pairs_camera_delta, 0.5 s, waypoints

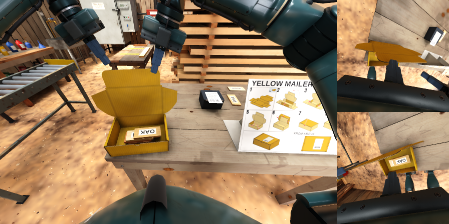R -44 -140 362, -34 70 63, 94 28 20, 0. L -214 -176 383, 37 67 65, 92 -34 -17, 0. Base. Camera 450, 0 -75 -66

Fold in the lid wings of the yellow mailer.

R: position x=-14 y=-43 z=+31 rotation rx=-0.5 ry=-8.1 rz=-3.8 grip=+1 | L: position x=-1 y=+0 z=+0 grip=+1 | base forward=+0 left=+0 turn_left=+0.0
